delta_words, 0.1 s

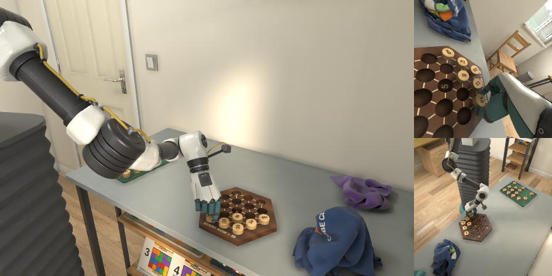R 7 544 667, 0 100 0, 35 0 -94, 16, tips 15 24 124, 15 66 126, 7 44 64, -10 43 57, -22 42 51. Base. Camera 1359, 0 40 92, 100 1 0

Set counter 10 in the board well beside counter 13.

R right 0 tipaway 0 close 1t500499500i500500500m500500500r500499501l500500501 B500500500
